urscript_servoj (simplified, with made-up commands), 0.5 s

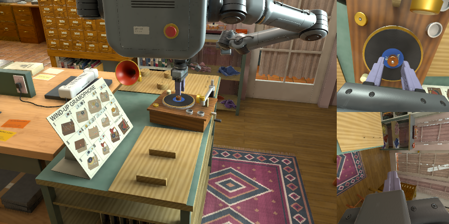R joints 55 70 -95 132 26 -61 -25, 506 -259 345, 88 -2 -47, 47 7 88, 0. L joints 82 -2 -117 91 -63 -8 -103, 363 -43 160, 0 0 -100, -96 27 0, 40. Torso joints 654. Base. Camera -1007 -176 798, 87 12 -49, 14 -99 -1
right: servoj([0.9549, 1.2165, -1.6638, 2.2987, 0.4552, -1.0597, -0.4344])
right: rq_move(255)
left: servoj([1.4373, -0.0301, -2.0478, 1.5925, -1.1057, -0.1455, -1.7985])
left: rq_move(147)
set_torso([0.654])
set_base([0.000, 0.000, 0.0000])

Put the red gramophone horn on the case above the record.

right: servoj([0.9553, 1.2160, -1.6631, 2.2984, 0.4532, -1.0609, -0.4334])
left: servoj([1.4374, -0.0293, -2.0478, 1.5935, -1.1047, -0.1464, -1.7988])
set_base([0.010, 0.101, -0.2834])
